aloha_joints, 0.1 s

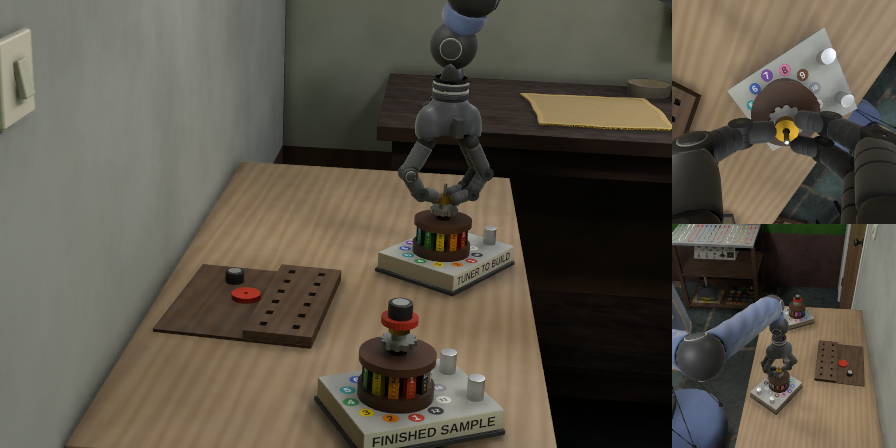R joints 122 39 -120 122 -70 16 -30, 648 -193 130, -1 0 -100, -95 -32 0, 16, tips 0 -20 158, 15 19 160, -15 18 160. Torso joints 565. Base. Camera 789 1602 718, 2 -94 -33, -100 -3 4
[2.133, 0.677, -2.097, 2.122, -1.218, 0.287, -0.518, 0.10, 0.000, -0.020, 0.158, 0.015, 0.019, 0.160, -0.015, 0.018, 0.160, 0.565, 0.000, 0.000, 0.000]

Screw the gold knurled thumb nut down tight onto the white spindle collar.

[2.118, 0.687, -2.078, 2.124, -1.237, 0.273, -0.109, 0.01, 0.000, -0.013, 0.155, 0.015, 0.013, 0.157, -0.015, 0.013, 0.158, 0.566, 0.000, 0.000, 0.000]
